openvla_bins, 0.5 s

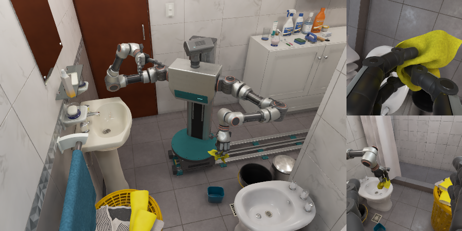R -129 -280 1400, 55 63 -56, -83 32 -46, 126, tips 0 -75 145, 23 74 147, 0 74 147, -23 74 147. L 280 224 1404, -6 95 30, -38 -30 88, 1, tips 0 8 144, 23 9 142, 0 -11 149, -23 4 143. Base. Camera 1815, -3 -79 -62

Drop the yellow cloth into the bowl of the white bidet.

128 128 128 128 128 128 255 128 128 128 128 128 128 128 128 128 128 128 128 200 185 149 123 95 105 0 128 128 128 128 128 128 128 128 128 128 128 128 128 128 128
